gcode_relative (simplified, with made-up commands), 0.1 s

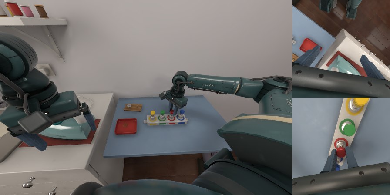R 387 -370 84, 0 0 -100, 100 9 0, 24. L 343 74 247, 0 0 -100, 0 100 0, 110. Base. Camera 105 -42 495, 70 -38 -61, -48 -88 0

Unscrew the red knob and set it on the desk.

T1 G91 G1 X0.0 Y0.0 Z0.0 A0.0 B0.0 C11.2 S14.6
